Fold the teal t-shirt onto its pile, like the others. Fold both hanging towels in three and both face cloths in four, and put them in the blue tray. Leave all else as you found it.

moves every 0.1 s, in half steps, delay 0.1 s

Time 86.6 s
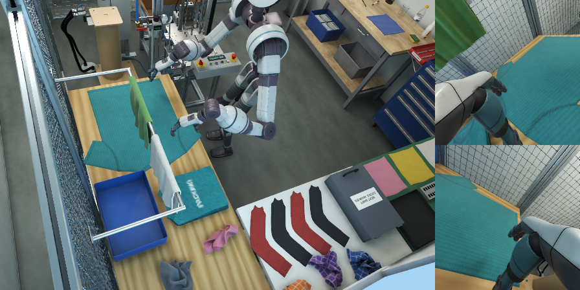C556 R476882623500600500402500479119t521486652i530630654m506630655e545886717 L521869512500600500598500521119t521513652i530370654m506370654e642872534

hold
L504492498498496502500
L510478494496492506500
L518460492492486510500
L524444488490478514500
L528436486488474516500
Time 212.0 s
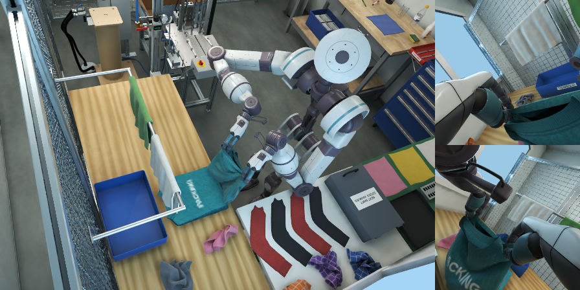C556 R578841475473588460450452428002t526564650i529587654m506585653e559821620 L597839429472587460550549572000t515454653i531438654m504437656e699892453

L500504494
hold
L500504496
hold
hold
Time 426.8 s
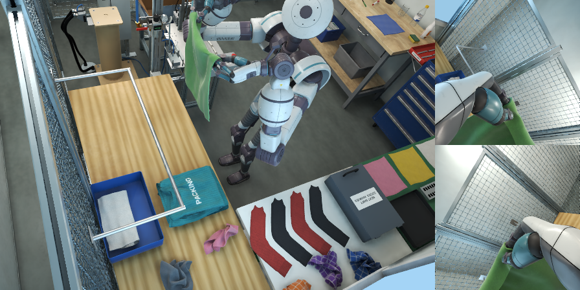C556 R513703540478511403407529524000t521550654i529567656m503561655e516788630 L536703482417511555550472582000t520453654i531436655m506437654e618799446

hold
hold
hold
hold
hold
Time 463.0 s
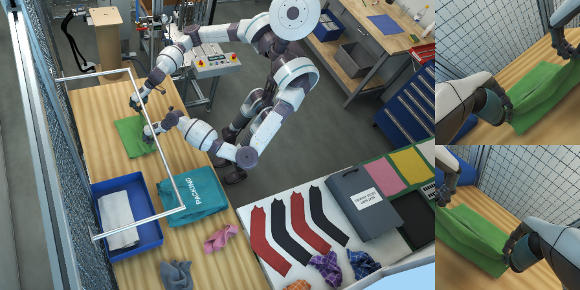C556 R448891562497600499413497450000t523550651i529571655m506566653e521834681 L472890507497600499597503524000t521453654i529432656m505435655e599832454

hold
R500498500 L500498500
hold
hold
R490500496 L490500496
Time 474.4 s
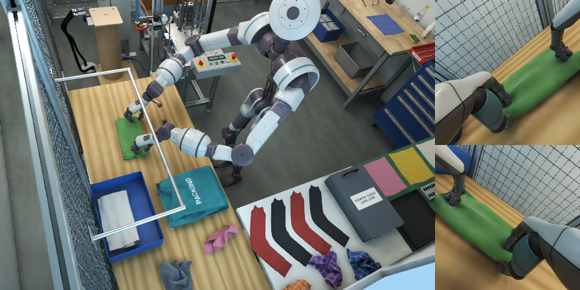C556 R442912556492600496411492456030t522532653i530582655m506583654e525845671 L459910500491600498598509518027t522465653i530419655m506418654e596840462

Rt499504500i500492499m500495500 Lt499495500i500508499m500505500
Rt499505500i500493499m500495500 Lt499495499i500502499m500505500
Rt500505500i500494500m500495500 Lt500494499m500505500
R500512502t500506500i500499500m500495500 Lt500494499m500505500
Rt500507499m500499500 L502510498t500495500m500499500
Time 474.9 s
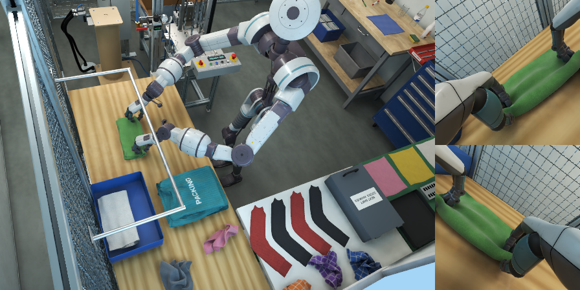C556 R442912556493600496411492456020t522536654i530576655m506577654e525845671 L459910500491600498598509518017t521460653i530423655m506424654e595840462

R502510502t500503499i500496499 Lt500495500i500499500m500499500
Rt501515496i500488497m500495498 Lt500495500
R500510502t502526491i499480493m500490496 Lt500494499
Rt503533487i499475490m501488495 Lt500493499
hold
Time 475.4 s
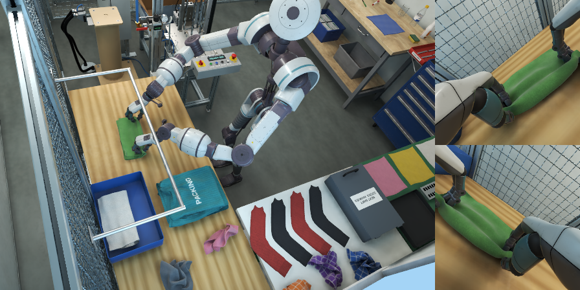C556 R442912556493600496411492456011t522543652i530573655m506576654e525845671 L460910501492600498598509518013t522456654i530422654m506423654e596840462

Rt503527489 Lt501488496i500507498m500504499
Lt502476491i499515495m500508497
Rt503527489m500489496 Lt503467485i499521492m501511495
R500512504 Lt503470486i499520493
Lm501510496
hold
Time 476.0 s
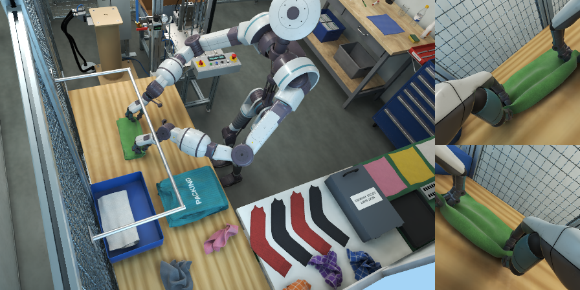C556 R442912556493600496411492456008t522545652i529572655m506575654e525845671 L459910501492600498598508518006t522450652i529425654m506425653e595840462

hold
L502512498
Rt503528489
hold
hold
Ri500477491
hold
hold
Rm500488496
hold
R500510502 L500510498
Rt503529488
Ri499477490
R500512504
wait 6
R498496504500500502500 L506496498500500502500
R496480506498498504500 L510480500498498506500
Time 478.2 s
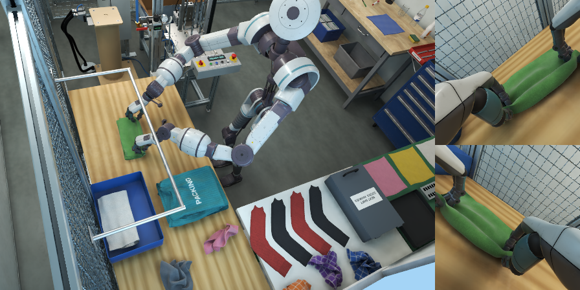C556 R442912556493600496411492456008t522544652i530572655m505574654e525845671 L459910501492600498598508518006t522450652i529425654m506425653e595840462

R496458506496496508500 L514458502498496510500
R498438506494494512500 L516440506498494512500
R502430506494494514500 L518434504498494514500
R504434506494496514500 L520438504496494514500e526496480
R504436502490496518500 L516440500496496518500e528498478
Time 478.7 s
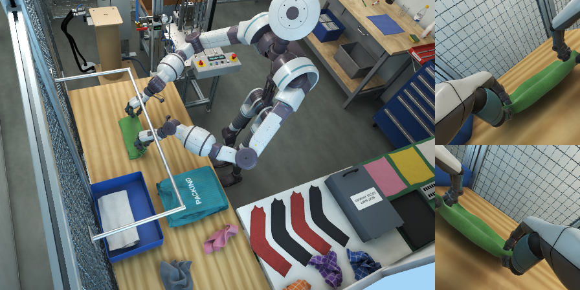C556 R441900557484598492414482453007t522545652i530572655m505573654e525843677 L462898501482598496596519521005t522450652i529424654m506424654e602840458

R504438500488498520500e512496534 L514440496496496522500e532500480
R510440498488500522500m501489495e516502530 L516442494494498524500
R514436494488500524500i499476490 L516438490494500526500
R516438490486500524500 L516442486494500526500
R516438484486500524500 L516442480494500526500
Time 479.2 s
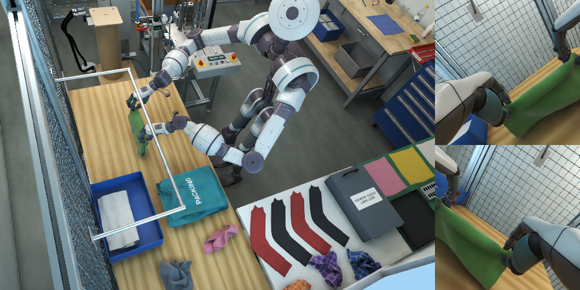C556 R443882555467593482419462454007t522546652i529573655m505573655e529842684 L465880500462592491590539522005t522449652i529424654m506424654e610840453

R514442480486500524500 L514444476494500526500
R514446474488500524500 L512448470494500526500e542500485
R514452466488500524500 L514454464494500524500e542498483
R515452456488500522500 L515454454494500522500e544498481
R515464450490500520500e510534462 L517466448494500520500e546500483
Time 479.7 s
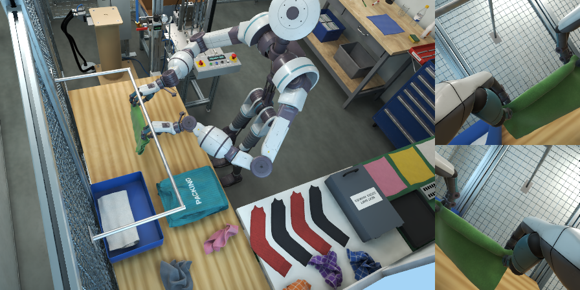C556 R446865549449581471430441460006t521547651i526573655m505573655e534849683 L468864494442580486578559519005t522448651i529423655m506423654e621841448

R513464446490502518500e509532454 L515466444494500520500e548498485
R515466442490502518500e513534448 L515468440496500520500e548498487
R515474442490500516500 L515476440496500518500
R513484454492500514500 L513484450496500514500t504474488
R506486466494500510500 L508488464498500510500
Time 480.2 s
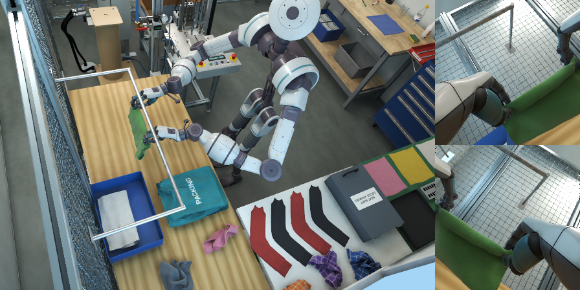C556 R450856534437569464440428466006t521547651i526574656m505574655e536857671 L472854479429569482567573516005t522448651i529423655m506423654e633840444

R504494482 L504494480
hold
R500502502500500502500
hold
hold
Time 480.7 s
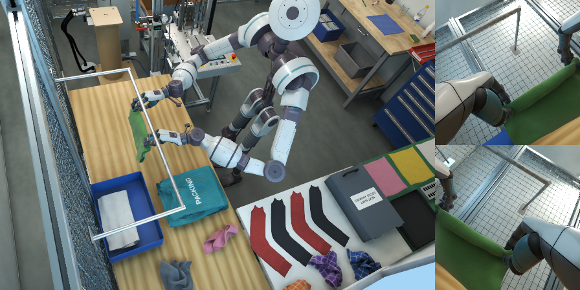C556 R451854529434565462443424468006t521547651i526574656m505574655e537860666 L473852474427565482564576515004t522448651i529423655m506423654e637840443

hold
hold
hold
hold
hold
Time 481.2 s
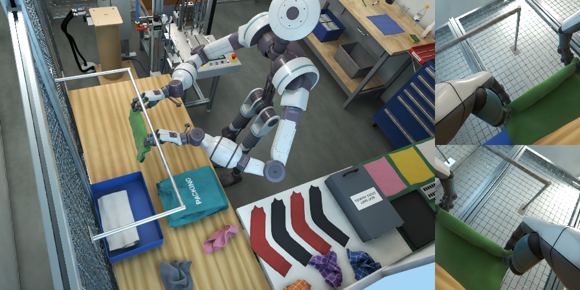C556 R451854529434565462443424468006t521547651i526574656m505574655e537860666 L473852474427565482564576515004t522448651i529423655m506423654e637841443

hold
hold
hold
hold
hold
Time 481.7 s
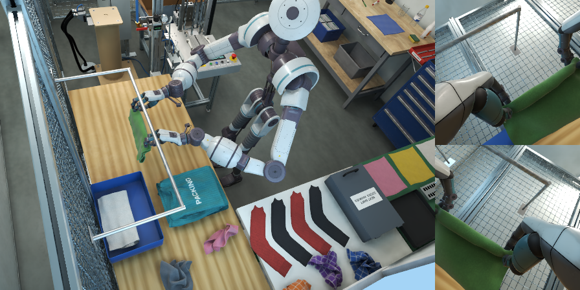C556 R451854529434565462443424468006t521547651i526574656m505574655e537860666 L473852474427565482564576515004t522448651i529423655m506423654e637841444

hold
hold
hold
hold
hold
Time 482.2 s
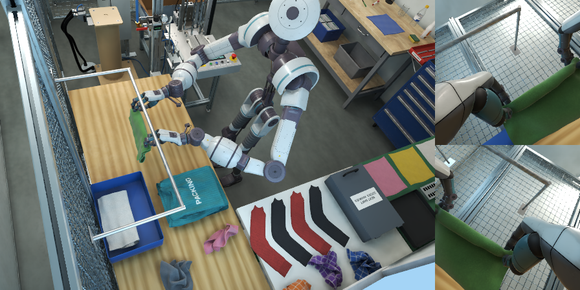C556 R451854529434565462443424468006t521547651i526574656m505574655e537860666 L473852474427565482564576515004t522448651i529423655m506423654e637841444

hold
hold
hold
hold
hold
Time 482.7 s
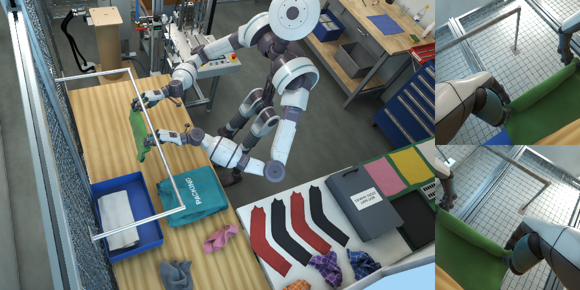C556 R451854529434565462443424468006t521547651i526574656m505574655e537860666 L473852474427565482564576515004t522448651i529423655m506423654e637841444

hold
hold
B501502501
B504507502
B507513505
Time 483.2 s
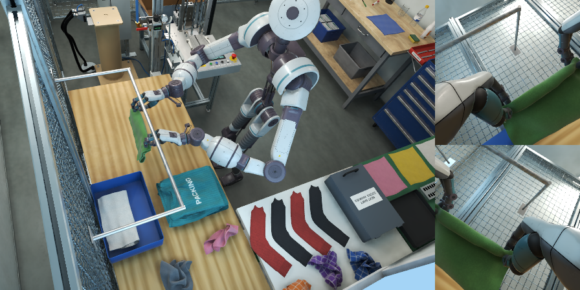C556 R451854529434565462443424468006t521547651i526574656m505574655e537860666 L473852474427565481564576515004t522448651i529423655m506423654e637841443

B511518507
B514523509
B516528510
B517531511
B519534512
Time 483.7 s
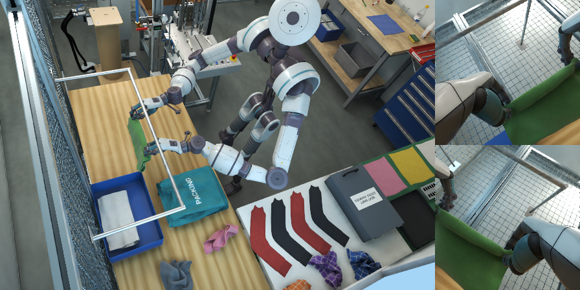C556 R451854512435565461444424466006t521548651i526574656m505574655e534860652 L474852458427565479563576517004t522448651i529423655m506423654e639841432

B520536514
B521537514
B521537514
B521536513
B520534513
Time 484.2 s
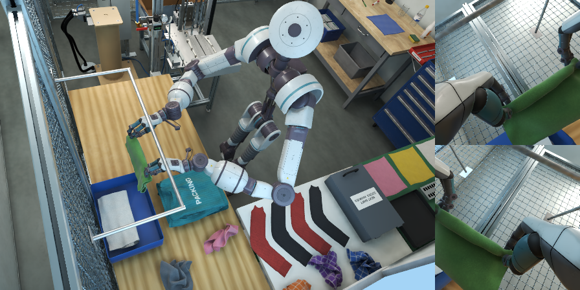C556 R453854481437565458446424463006t522548651i526574656m505574655e529860625 L479852428428565476562576520004t521448651i529423655m506423655e645841410

B518532512
B516529511
B514524509
B511519507
B508514505
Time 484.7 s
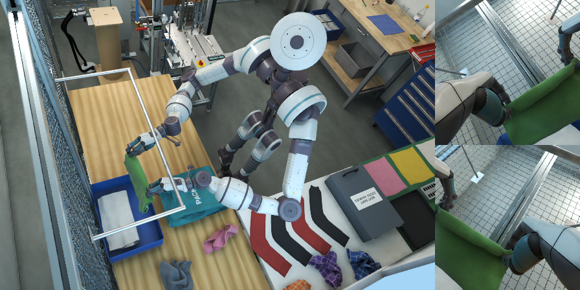C556 R455854455439565455447424461006t522548651i526574656m505574655e525860602 L484852403429565473561576523005t521448651i529423655m506423655e650841392

B505508503
hold
hold
hold
R500500502500500500500
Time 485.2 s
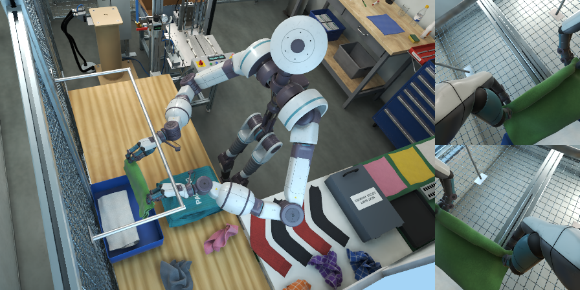C556 R456854449440565455448424461006t522548651i526574656m505574655e524860596 L485852397430565473561576523005t521448651i529423655m506423655e652841388

R500500498
hold
hold
hold
hold
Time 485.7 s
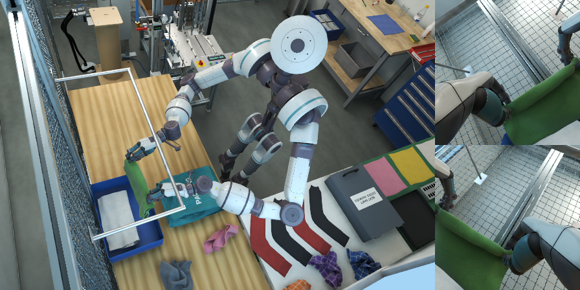C556 R456854449440566455448425460006t522548651i526574656m505574655e524860596 L485852397430565472561576523005t521448651i529423655m506423655e652841388

hold
hold
R498500490 L494498488500502500500
R492498480500502502500 L486498476
R488498468498504502500 L478498462500504502500
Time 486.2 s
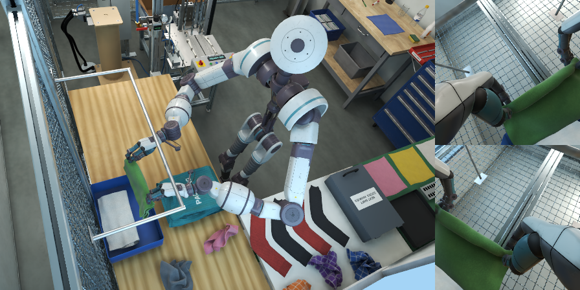C556 R456854448440566455448425460006t522548651i526574656m505574655e524860595 L485852396429565473561576523005t521448651i529423655m506423655e651840388

R484502460498506500500 L473504454500506502500
R481504456500508500500 L469504450500508500500
R479502456500508502500e499502442 L469502450500506500500
R479502456498506502500e499500444 L469502452500506502500
R477506458498506502500e503502444 L467504454500508502500
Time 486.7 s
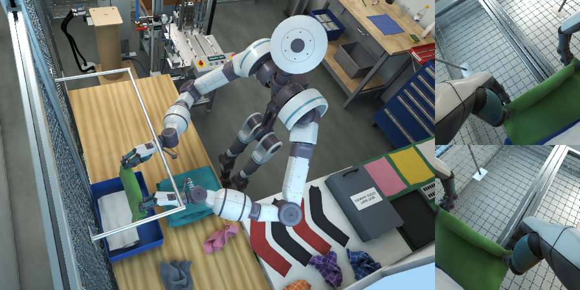C556 R451854438437565458446424464006t522548651i526574656m505574655e524861582 L477852385428565476562576520005t521448651i529423655m506423655e647838386

R474506460500508502500e503502444 L463506454500508502500
R470504460500508502500e503498444 L461506456500508502500
R466508462500506500500e501496448 L458508459500506500500
R462510466498504500500e497492454 L456508461500504500500
R458512469e494488460 L454512467
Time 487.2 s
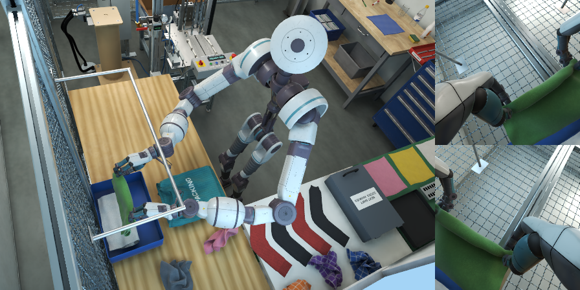C556 R444856427435565461444424467006t521548651i526574656m505574655e524861567 L467854373426565481563576516004t522448651i529423655m506423655e638836387

R456516471500500500500e492486462 L454516467500500498500
R454516471e490484462 L454516471
R454522473500500498500e492484462 L456520471
R454528475e494484462 L458530475502500498500
R456526477502500498500 L460528478502500498500
